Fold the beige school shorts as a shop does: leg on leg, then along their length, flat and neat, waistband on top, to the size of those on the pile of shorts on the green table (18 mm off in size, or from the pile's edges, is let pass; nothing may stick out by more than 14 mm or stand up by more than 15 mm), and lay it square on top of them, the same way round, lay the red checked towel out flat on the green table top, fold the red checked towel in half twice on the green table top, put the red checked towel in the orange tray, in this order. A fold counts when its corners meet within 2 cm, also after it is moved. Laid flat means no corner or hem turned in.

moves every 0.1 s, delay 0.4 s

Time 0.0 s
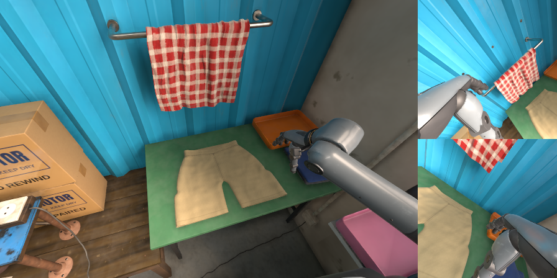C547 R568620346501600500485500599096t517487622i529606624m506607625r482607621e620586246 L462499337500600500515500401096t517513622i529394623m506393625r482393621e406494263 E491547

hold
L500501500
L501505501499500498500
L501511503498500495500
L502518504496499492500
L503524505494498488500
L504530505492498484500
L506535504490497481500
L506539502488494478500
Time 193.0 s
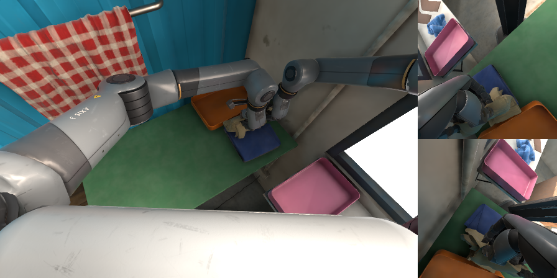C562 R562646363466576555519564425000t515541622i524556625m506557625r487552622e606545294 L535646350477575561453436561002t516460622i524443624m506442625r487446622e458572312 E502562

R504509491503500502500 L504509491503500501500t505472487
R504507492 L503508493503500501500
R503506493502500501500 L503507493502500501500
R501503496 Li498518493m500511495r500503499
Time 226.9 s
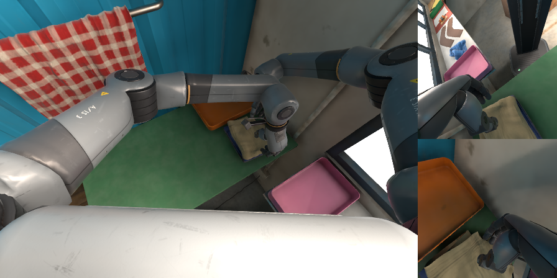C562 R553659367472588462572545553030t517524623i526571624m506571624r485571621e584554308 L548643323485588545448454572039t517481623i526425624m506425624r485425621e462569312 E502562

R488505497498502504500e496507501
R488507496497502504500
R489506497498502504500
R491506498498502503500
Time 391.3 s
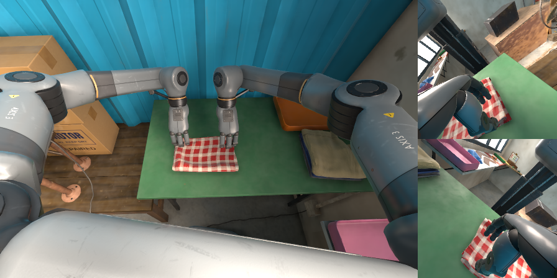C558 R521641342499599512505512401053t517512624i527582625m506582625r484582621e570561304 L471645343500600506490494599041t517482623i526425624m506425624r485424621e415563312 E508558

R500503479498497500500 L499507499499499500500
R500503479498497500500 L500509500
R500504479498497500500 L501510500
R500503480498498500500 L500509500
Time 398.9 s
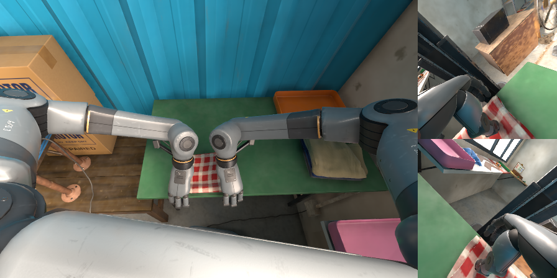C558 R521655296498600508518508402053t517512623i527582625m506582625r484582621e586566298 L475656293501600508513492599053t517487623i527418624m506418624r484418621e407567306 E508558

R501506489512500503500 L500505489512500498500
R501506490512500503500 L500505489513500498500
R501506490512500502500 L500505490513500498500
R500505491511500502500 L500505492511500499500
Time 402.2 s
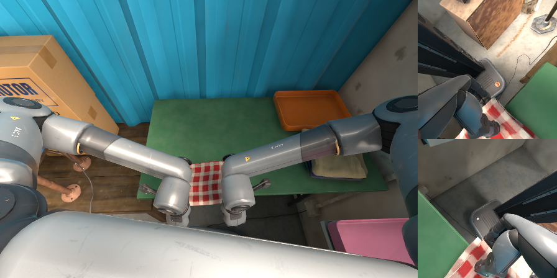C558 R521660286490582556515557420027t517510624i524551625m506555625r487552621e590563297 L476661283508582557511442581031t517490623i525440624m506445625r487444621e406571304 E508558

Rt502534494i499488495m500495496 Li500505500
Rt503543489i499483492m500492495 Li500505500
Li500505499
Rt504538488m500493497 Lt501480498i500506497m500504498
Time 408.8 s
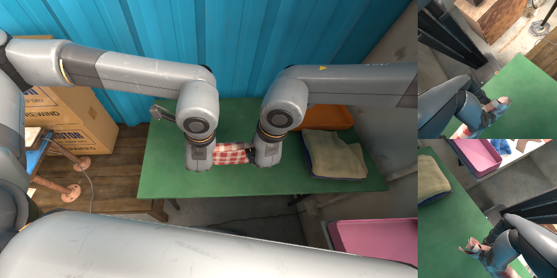C558 R538613315483580558521561423000t516529623i523545623m506545624r487547621e612532280 L493612311502579561504439579000t516472623i523456623m506455624r487453621e413543314 E508558

R522499505502499500500 L523498502502499500500e525499508
R522500505502499500500 L522499502502499499500e522500506
R521499505502499501500 L521500502502499499500
R519499504502499501500 L520499501502499500500
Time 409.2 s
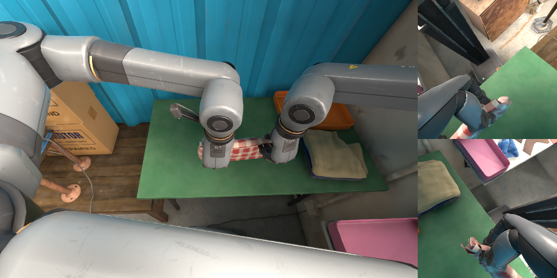C558 R548612318481578560522563426000t516529623i523545623m506545624r487547621e618531270 L504611313501578563502437578000t516472623i523456623m506455624r487453621e424545318 E508558

R518500503502499500500 L519499501502499500500
R517500503 L517500501
R515499503501499500500 L515500500501500500500
R509499501 L509500500
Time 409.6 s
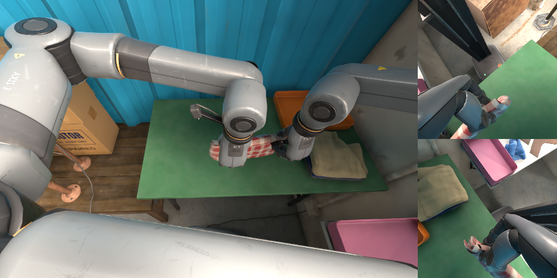C558 R557611320480576562523565428000t516529623i523545623m506545624r487547621e622530261 L513611314500576565500435576000t516472623i523456623m506455624r487453621e434545321 E508558

R503500500
hold
hold
hold
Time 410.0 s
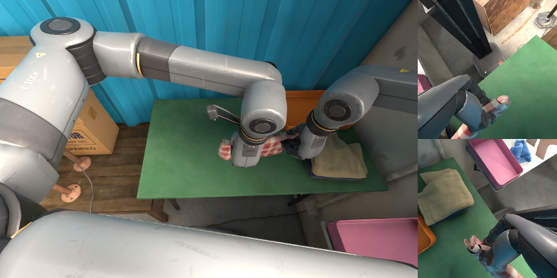C558 R564611321479574563524567430000t516529623i523545623m506545624r487547621e624529255 L520611314499574567500433574000t516472623i523456623m506455624r487453621e442545323 E508558

hold
hold
hold
hold
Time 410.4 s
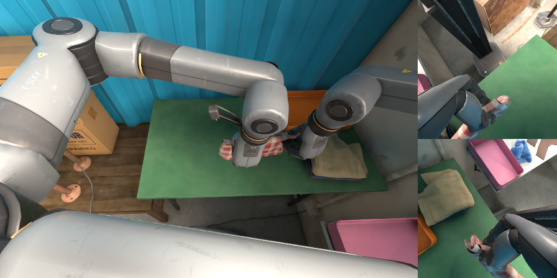C558 R565611321479574563524567430000t516529623i523545623m506545624r487547621e625529254 L521611314500574567500433574000t516472623i523456623m506455624r487453621e444545323 E508558

hold
hold
hold
hold
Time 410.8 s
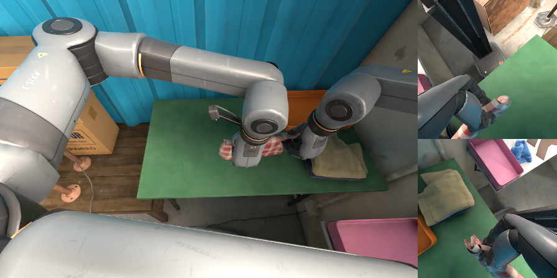C558 R565611321479574563524567430000t516529623i523545623m506545624r487547621e625529254 L521611314500574567500433574000t516472623i523456623m506455624r487453621e443545323 E508558

hold
hold
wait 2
L500499500
R500499500
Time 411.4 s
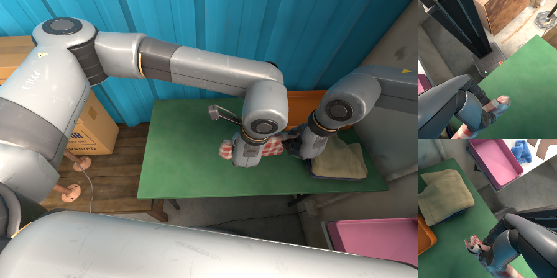C558 R565611321479574563524567430000t516529623i523545623m506545624r487547621e625529254 L521611314500574567500433574000t516472623i523456623m506455624r487453621e443545323 E508558

Re499501498 Le499502500
hold
Re500508495 Le499506500
Re501512494 Le498508500
Re500514494 Le498510500
Re500513494 L500498500e499510500
Re500514494 Le499511499
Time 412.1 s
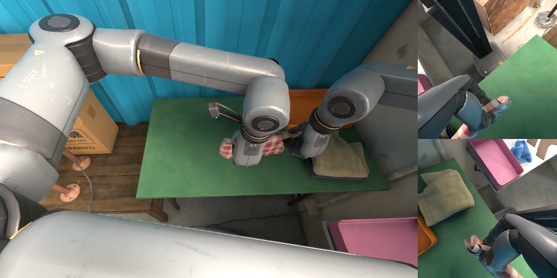C558 R565609321479574563524567429000t516529623i523545623m506545624r487547621e624528254 L521609314500575567500433575000t516472623i523456623m506455624r487453621e443544323 E508558

Re500515494 Le499510499
Re500516495 Le499511499
Re500515495 Le499511499
Re499514496 Le499510499
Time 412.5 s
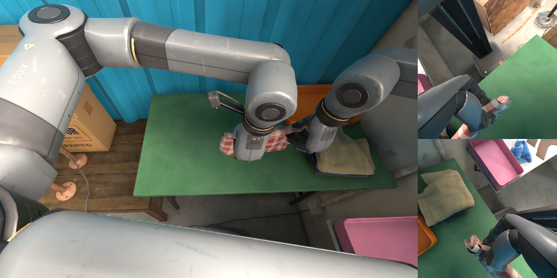C558 R565601321479574563524567430000t516529623i523545623m506545624r487547621e624526251 L521601314500574567500433574000t516472623i523456623m506455624r487453621e443540323 E508558

R500500501e500513497 L499500500e500509499
Re500511498 L499501500e500508499
Re500509498 Le500506499
R500501500e500507498 Le500505499
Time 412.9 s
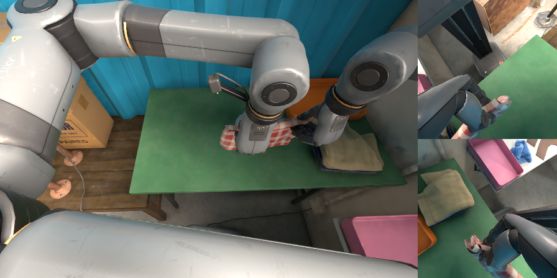C558 R565593321479574563524567430000t516529623i523545623m506545624r487547621e624524249 L521592314500575567500433575000t516472623i523456623m506455624r487453621e442536322 E508558

Re500504499
hold
hold
hold
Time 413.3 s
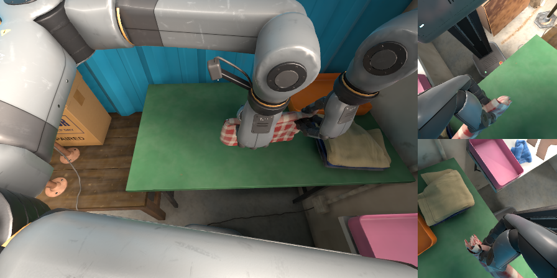C558 R565586321479574563524567430000t516529623i523545623m506545624r487547621e624522247 L521586314500574567500433574000t516472623i523456623m506455624r487453621e442534322 E508558

hold
hold
B502500497
B509500487
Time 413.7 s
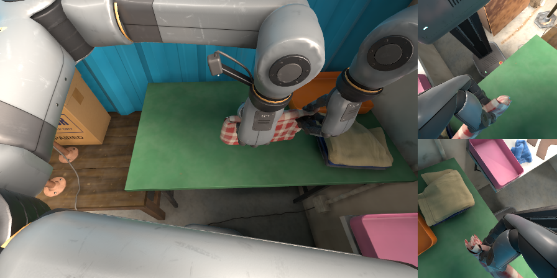C558 R565585321479574563524567430000t516529623i523545623m506545624r487547621e624522247 L521585314500574567500433574000t516472623i523456623m506455624r487453621e442533322 E508558

B519499471
R502501502 L502501502 B530499454
B538498442
B543497435
R501501500 B545497433
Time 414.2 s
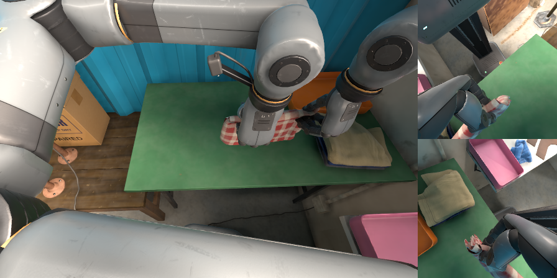C558 R565585322479574564524567430000t516529623i523545623m506545624r487547621e625522248 L521585314500574567500433574000t516472623i523456623m506455624r487453621e442533323 E508558

B544497437
B539498443
B532498453
B523499467
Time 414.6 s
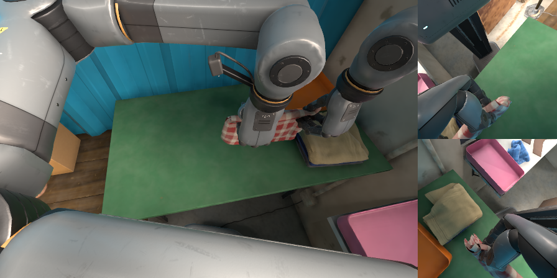C558 R565585321479574563524567429000t516529623i523545623m506545624r487547621e624522247 L521585314500575567500433575000t516472623i523456623m506455624r487453621e442533321 E508558

B512499484
R497498498 L498499498
hold
L498499498
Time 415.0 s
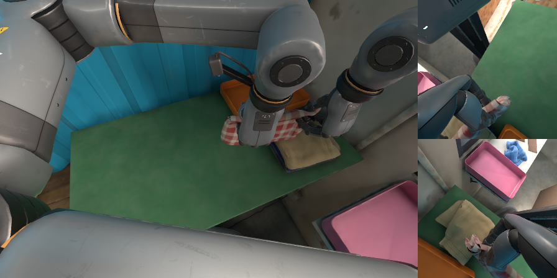C559 R565585321479574563524567429000t516529623i523545623m506545624r487547621e624522246 L521585314500575567500433575000t516472623i523456623m506455624r487453621e442533321 E508558

hold
hold
hold
hold
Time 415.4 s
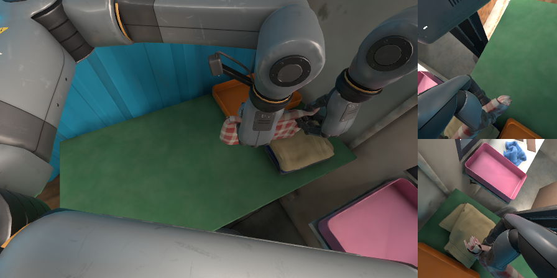C558 R565585321479574563524567430000t516529623i523545623m506545624r487547621e624522247 L521585314500574567500433574000t516472623i523456623m506455624r487453621e442533322 E508558

hold
hold
hold
hold
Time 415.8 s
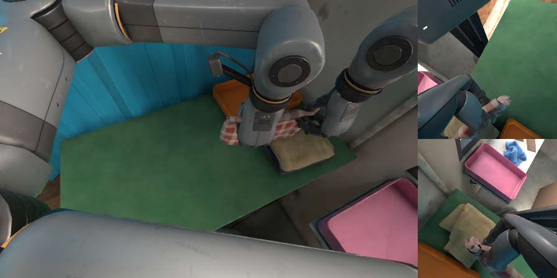C558 R564585321479574563524567430000t516529623i523545623m506545624r487547621e624522247 L521585314500575567500433575000t516472623i523456623m506455624r487453621e442533322 E508558

hold
hold
hold
hold
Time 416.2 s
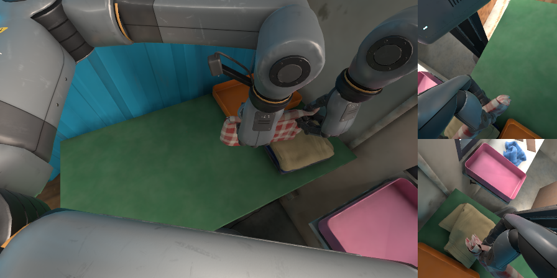C558 R565585321479574563524567430000t516529623i523545623m506545624r487547621e624522247 L521585314500574567500433574000t516472623i523456623m506455624r487453621e442533322 E508558

hold
R499500500
L499500500
hold
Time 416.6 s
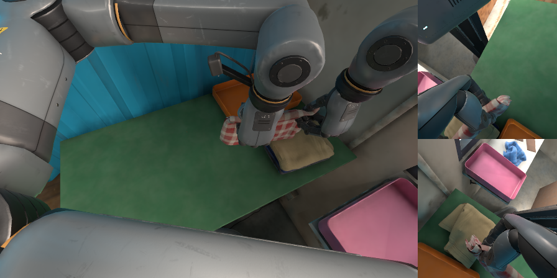C558 R565585321479574563524567430000t516529623i523545623m506545624r487547621e624522247 L521585314500574567500433574000t516472623i523456623m506455624r487453621e442533322 E508558

hold
hold
hold
hold
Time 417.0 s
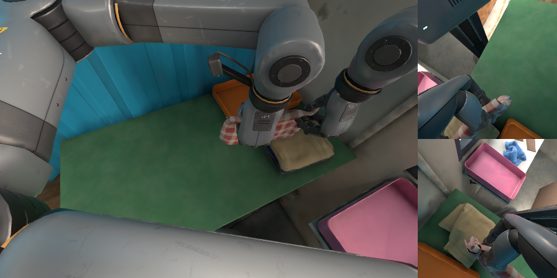C558 R564585321479574563524567430000t516529623i523545623m506545624r487547621e624522248 L521585314500574567500433574000t516472623i523456623m506455624r487453621e442533322 E508558

hold
R501497505501499500500 L501498503501499500500
R502495510 L502496507501498501500
R502494513502498500500 L503495510502498501500
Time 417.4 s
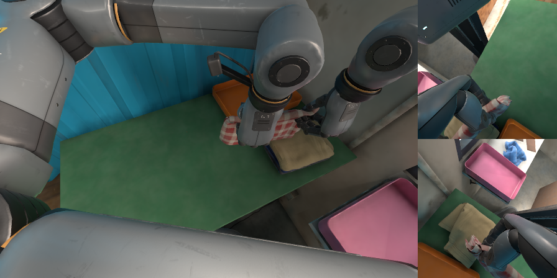C558 R564585321479574563524567430000t516529623i523545623m506545624r487547621e624522248 L520585314500574567500433574000t516472623i523456623m506455624r487453621e442533322 E508558

R502495515503498500500 L503495511502498501500
R502495516503498500500 L503494512502497501500
R502495517503497500500 L503494513503497501500
R503496519503497499500 L503496515503497501500
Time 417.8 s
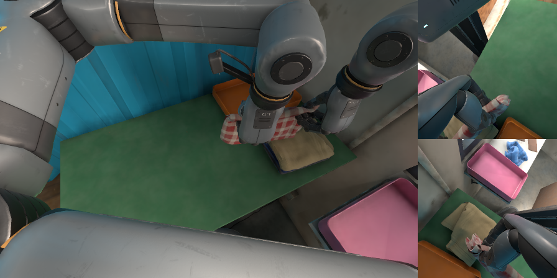C558 R565584324478574564524568430000t516529623i523545623m506545624r487547621e624522249 L521584316498574567499433574000t516472623i523456623m506455624r487453621e443532322 E508558

R503497520503498499500 L504497516503497501500
R502499521503498500500 L504499517503498501500
R502500522503498501500 L504500518504498501500
R503500523504497502500 L504500519504498501500
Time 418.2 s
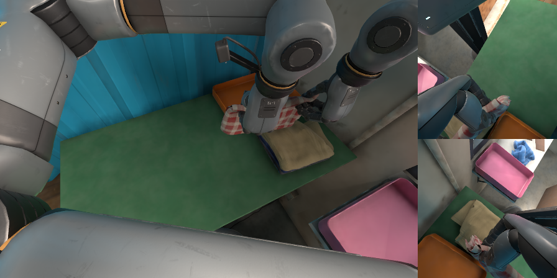C558 R566582331475571566527570434000t516529623i523545623m506545624r487547621e623522251 L522581321494571570497430571000t516472623i523456623m506455624r487453621e444531322 E508558

R503500524504497502500 L504501519504498501500
R504501524504498501500 L505501520504497501500
R503502526504498501500 L505501521504497501500
R503502526504497501500e495500512 L505501522504498501500
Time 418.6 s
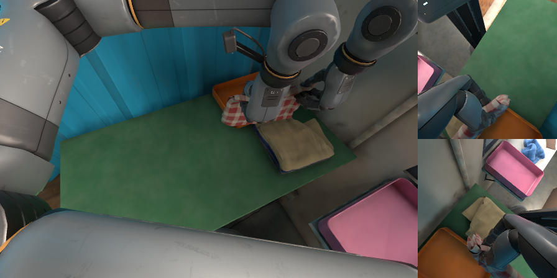C558 R567581340473568568529573438000t516529623i523545623m506545624r487547621e622523256 L524581329490568573496427568000t516472623i523456623m506455624r487453621e447529321 E508558

R503501527505497501500 L505501523504498501500
R503500527505497501500t502516495i499493497m500497498 L504501523504497501500
R502502526504497501500 L503501523504497501500
R501502526504498501500t502514496i500494498 L502502523504498501500
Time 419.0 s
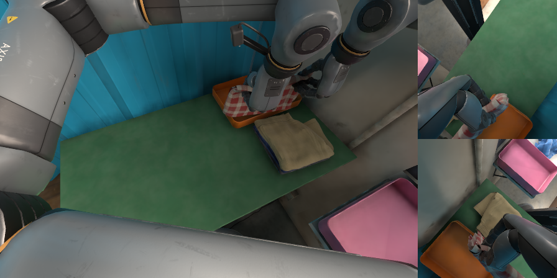C558 R568581351469564570530577443000t516529623i523545623m506545624r487547621e621525261 L526581338486563576494423563000t516472623i523456623m506455624r487453621e450529321 E508558

R500502527504498501500 L502502523504498501500
R499502526505497502500t502516496i499493497 L501501523504497501500
R498502525505498502500 L500502522504498501500
R498502525504498501500t503519494i499492496m500496498 L499502521505498501500
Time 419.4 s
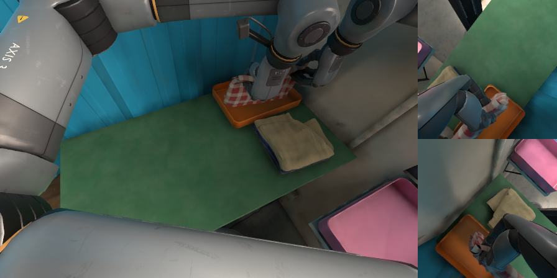C558 R569582363465559573531581450000t516529623i523545623m506545624r487547621e619526267 L527581349481559579493419559000t516472623i523456623m506455624r487453621e453529321 E508558

R497502524504498501500t502514496i500494498m500497499 L498502521505498502500
R496502524505499502500 L498503522505499502500
R496503523505499502500 L497504521504499501500
R496504522505499502500 L496504520504499501500
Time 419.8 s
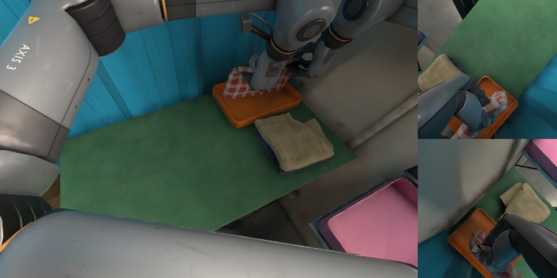C558 R569582375461553575531584456000t516529623i523545623m506546624r487547621e616529273 L528582359478554581493416554000t516472623i523456623m506455624r487453621e456529321 E508558

R495504521504499502500t502517495i499492497m500496498 L495504519504499502500
R493504519503499501500t502514496i500494497m500497498 L495504518503499502500
R493505517503499501500 L494505516503499501500
R493506515 L494506514
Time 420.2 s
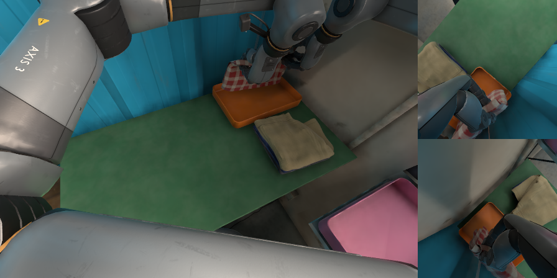C558 R567583386458548577530588462000t516529623i523545623m506545624r487547621e612533279 L526583369474547584494412548000t516472623i523456623m506455624r487453621e459530321 E508558

R494506513502500500500 L494506514501500500500
R494506512 L494507512501501500500
R495507510 L495507510
R497504505 L497504506501500500500
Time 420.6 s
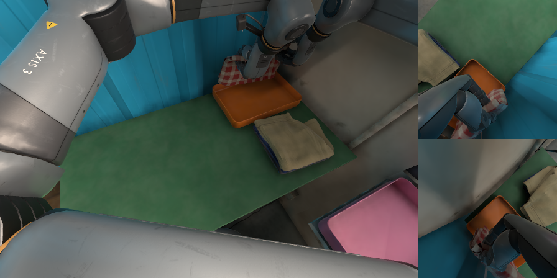C558 R565585395455543578529590467000t516529623i523546623m506546624r487547621e608536285 L524585377472543586495410543000t516472623i523456623m506455624r487453621e460531321 E508558

hold
hold
hold
R500500500
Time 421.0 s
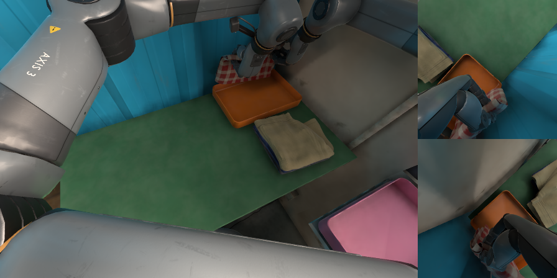C558 R562588401455542579529591469000t516530623i523546623m506546624r487547621e604539289 L522588382472541587495409542000t516472623i523456623m506455624r487453621e459533321 E508558

R500500500500500501500
hold
hold
hold
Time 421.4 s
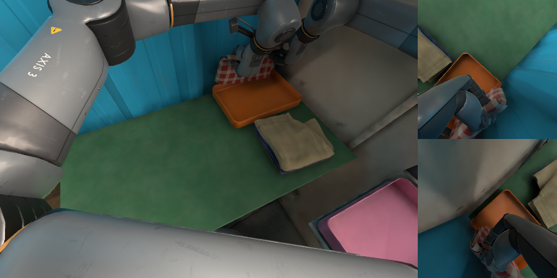C558 R562589401455541579529591469000t516530623i523546623m506546624r487547621e604539289 L521589383472541587495409541000t516472623i523456623m506455624r487453621e459533321 E508558

hold
hold
hold
R500500500
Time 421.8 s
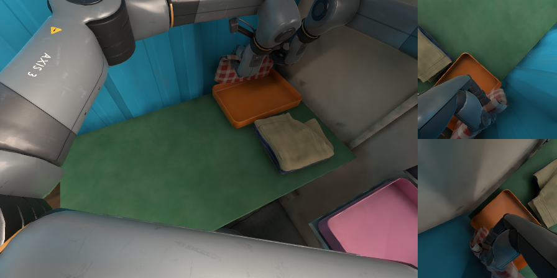C558 R562589401455541579528591469000t516530623i523546623m506546624r487547621e604539289 L521589383472541587495409541000t516472623i523456623m506455624r487453621e459533321 E508558

hold
hold
R500499500498500499500 L500499500498500500500
R500498500496500498500 L500498500496500499500
